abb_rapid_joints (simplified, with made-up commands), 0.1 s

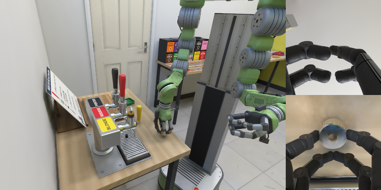R joints -22 -17 47 64 142 114 92, 426 -56 43, 0 0 -100, 29 96 0, 34, tips 18 -25 146, 18 25 146, -18 5 142, -18 -5 142. L joints 40 -10 -2 121 93 -79 -152, 522 282 292, 92 -36 -16, 40 85 35, 0, tips 0 0 147, 18 -11 108, -18 -11 108, -18 11 108. Torso joints 836. Base. Camera 1010 352 605, -64 -62 -45, -71 70 4
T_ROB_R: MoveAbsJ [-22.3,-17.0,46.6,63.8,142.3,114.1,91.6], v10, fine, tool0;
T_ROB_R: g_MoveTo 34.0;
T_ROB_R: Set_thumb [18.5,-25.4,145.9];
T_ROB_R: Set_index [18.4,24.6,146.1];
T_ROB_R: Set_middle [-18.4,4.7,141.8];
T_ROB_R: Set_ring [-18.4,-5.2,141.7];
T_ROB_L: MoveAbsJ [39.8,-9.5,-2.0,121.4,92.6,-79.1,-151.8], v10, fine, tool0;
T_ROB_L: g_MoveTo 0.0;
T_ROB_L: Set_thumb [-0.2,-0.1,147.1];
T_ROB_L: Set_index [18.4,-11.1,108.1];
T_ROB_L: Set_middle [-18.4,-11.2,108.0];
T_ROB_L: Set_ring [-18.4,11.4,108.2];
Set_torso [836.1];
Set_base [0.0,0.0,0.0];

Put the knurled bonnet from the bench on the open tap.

T_ROB_R: MoveAbsJ [-22.4,-17.9,48.8,64.6,140.6,117.3,89.9], v100, fine, tool0;
T_ROB_R: g_MoveTo 19.3;
T_ROB_R: Set_thumb [18.4,3.1,133.9];
T_ROB_R: Set_index [18.4,-15.5,126.9];
T_ROB_R: Set_middle [-18.4,-20.1,126.4];
T_ROB_R: Set_ring [-18.4,19.6,126.3];
T_ROB_L: Set_index [18.4,-11.7,108.7];
T_ROB_L: Set_middle [-18.4,-11.8,107.8];
T_ROB_L: Set_ring [-18.4,11.4,108.7];
